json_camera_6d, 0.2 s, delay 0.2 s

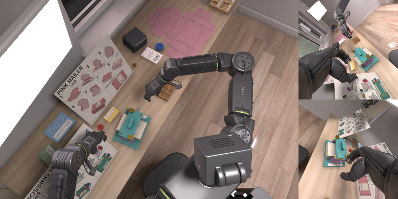R 20 -14 1065, -2 39 92, -85 48 -22, 34, tips 12 16 104, 20 63 105, 5 63 105, -8 34 56, -18 33 50. L -200 182 845, -2 38 92, -46 82 -35, 40, tips 12 -13 104, 20 -66 105, 6 -66 105, -8 -34 55, -18 -33 50. Base. Camera 1178, 2 -38 -92
{"right": {"position": [0.020, -0.014, 1.065], "rotation": [0.525, 0.790, -0.317, -0.851, 0.476, -0.222], "gripper": 0.034, "thumb": [0.012, 0.016, 0.104], "index": [0.020, 0.063, 0.105], "middle": [0.005, 0.063, 0.105], "ring": [-0.008, 0.034, 0.056], "little": [-0.018, 0.033, 0.050]}, "left": {"position": [-0.200, 0.182, 0.845], "rotation": [0.887, 0.434, -0.159, -0.462, 0.816, -0.346], "gripper": 0.040, "thumb": [0.012, -0.013, 0.104], "index": [0.020, -0.066, 0.105], "middle": [0.006, -0.066, 0.105], "ring": [-0.008, -0.034, 0.055], "little": [-0.018, -0.033, 0.050]}, "base": [0.000, 0.000, 0.000]}

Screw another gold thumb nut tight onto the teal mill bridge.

{"right": {"position": [0.022, -0.014, 1.064], "rotation": [0.525, 0.790, -0.317, -0.851, 0.476, -0.222], "gripper": 0.034, "thumb": [0.012, 0.015, 0.104], "index": [0.020, 0.062, 0.105], "middle": [0.005, 0.063, 0.105], "ring": [-0.008, 0.034, 0.056], "little": [-0.017, 0.033, 0.050]}, "left": {"position": [-0.198, 0.182, 0.844], "rotation": [0.887, 0.435, -0.157, -0.462, 0.816, -0.347], "gripper": 0.040, "thumb": [0.013, -0.012, 0.104], "index": [0.020, -0.066, 0.105], "middle": [0.006, -0.066, 0.105], "ring": [-0.008, -0.034, 0.055], "little": [-0.018, -0.033, 0.050]}, "base": [0.036, 0.007, 0.072]}
